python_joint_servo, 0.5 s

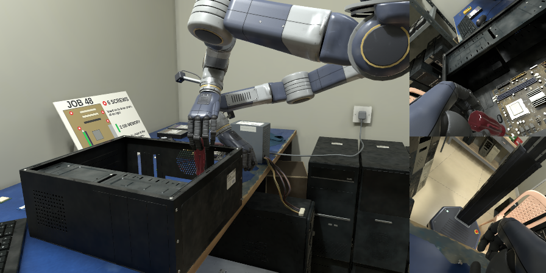R joints 2 69 -79 36 90 -109 -144, 483 -74 51, 0 0 -100, -100 2 0, 8, tips 18 31 106, 18 64 108, 6 44 74, -10 41 66, -21 39 60. L joints 5 101 -114 66 99 -105 160, 515 114 185, 3 -5 -100, 25 -97 5, 24, tips 16 -28 124, 22 -67 125, 4 -66 124, -13 -62 121, -28 -64 109. Torso joints 664. Base. Camera 33 822 411, 53 -81 -24, -84 -55 -2
right.servo_j([0.039, 1.196, -1.383, 0.624, 1.571, -1.902, -2.508])
right.gripper.move(0.008)
right.move_thumb(0.018, 0.031, 0.106)
right.move_index(0.018, 0.064, 0.108)
right.move_middle(0.006, 0.044, 0.074)
right.move_ring(-0.010, 0.041, 0.066)
right.move_little(-0.021, 0.039, 0.060)
left.servo_j([0.092, 1.768, -1.993, 1.146, 1.720, -1.831, 2.790])
left.gripper.move(0.024)
left.move_thumb(0.016, -0.028, 0.124)
left.move_index(0.022, -0.067, 0.125)
left.move_middle(0.004, -0.066, 0.124)
left.move_ring(-0.013, -0.062, 0.121)
left.move_little(-0.028, -0.064, 0.109)
torso.move(0.664)
base.move(0.000, 0.000, 0.000)

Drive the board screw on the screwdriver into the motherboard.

right.servo_j([0.036, 1.196, -1.384, 0.618, 1.571, -1.900, -2.512])
right.gripper.move(0.009)
right.move_thumb(0.018, 0.030, 0.107)
right.move_index(0.018, 0.063, 0.108)
right.move_little(-0.021, 0.039, 0.059)
left.servo_j([0.174, 1.829, -2.002, 1.408, 1.540, -1.665, 2.549])
left.gripper.move(0.009)
left.move_thumb(0.020, -0.059, 0.112)
left.move_index(0.020, -0.044, 0.116)
left.move_middle(0.005, -0.058, 0.122)
